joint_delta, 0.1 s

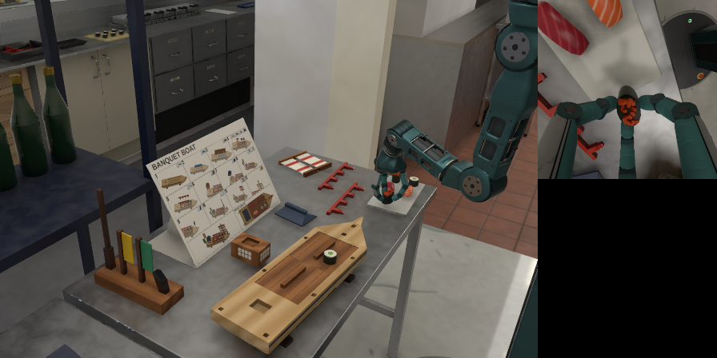R joints 21 -2 107 -23 -74 -146, 382 -158 64, -3 1 -100, -57 82 2, 30, tips 0 -23 152, 21 12 152, -20 11 153. Torso joints 766. Base. Camera -26 1218 831, 46 -76 -46, -85 -53 2

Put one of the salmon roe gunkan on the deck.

R392535483465427568485t500504499i496497498m505496498 B500500500
